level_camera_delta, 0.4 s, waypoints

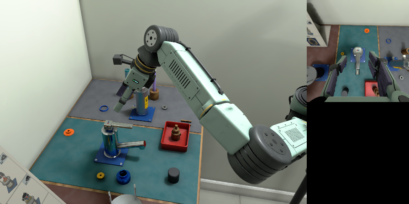R -101 503 664, -49 87 8, 17 0 99, 60. Camera 1583, 0 61 79, 100 0 0

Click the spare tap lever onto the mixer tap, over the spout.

done
